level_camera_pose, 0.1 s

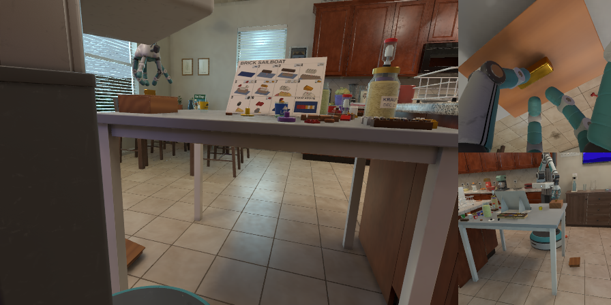R -342 -78 1026, 0 100 0, -96 0 28, 29, tips 0 -23 146, 112 -37 129, 13 18 147, -13 18 147, -112 -36 129. Base. Camera 888, 1 21 98, 100 -3 0
R415480507500600500404500528029t500500500i500500500m500500500r500500500l500500500 B500500500

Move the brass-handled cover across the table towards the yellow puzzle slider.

R415481506500600500404500528030r500501500
